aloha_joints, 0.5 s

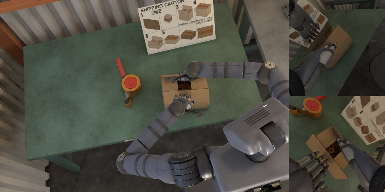R joints 65 5 -84 74 56 -82 66, 505 66 190, -44 -3 -90, 89 7 -44, 32, tips 56 104 75, 25 148 91, 4 154 101, -18 145 97, -40 123 85. L joints 27 44 -56 122 35 -76 32, 392 136 167, -20 12 -97, -84 50 23, 28, tips 55 -104 74, 27 -143 97, 6 -150 106, -18 -143 100, -40 -123 85. Torso joints 854. Base. Camera -93 280 1674, 39 1 -92, -26 -96 -12
[0.475, 0.772, -0.981, 2.127, 0.610, -1.333, 0.552, 0.29, 0.055, -0.104, 0.074, 0.027, -0.143, 0.097, 0.006, -0.150, 0.106, -0.018, -0.143, 0.100, -0.040, -0.123, 0.085, 1.139, 0.079, -1.474, 1.290, 0.970, -1.428, 1.145, 0.34, 0.056, 0.104, 0.075, 0.025, 0.148, 0.091, 0.004, 0.154, 0.101, -0.018, 0.145, 0.097, -0.040, 0.123, 0.085, 0.854, 0.000, 0.000, 0.000]

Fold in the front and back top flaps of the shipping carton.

[0.364, 0.696, -0.995, 1.951, 0.383, -1.093, 0.611, 0.31, 0.055, -0.104, 0.074, 0.027, -0.143, 0.097, 0.003, -0.155, 0.100, -0.018, -0.147, 0.096, -0.040, -0.122, 0.085, 1.047, 0.066, -1.520, 1.295, 0.902, -1.377, 1.191, 0.30, 0.056, 0.104, 0.075, 0.029, 0.140, 0.101, 0.004, 0.153, 0.102, -0.018, 0.145, 0.097, -0.039, 0.122, 0.086, 0.854, 0.000, 0.000, 0.000]
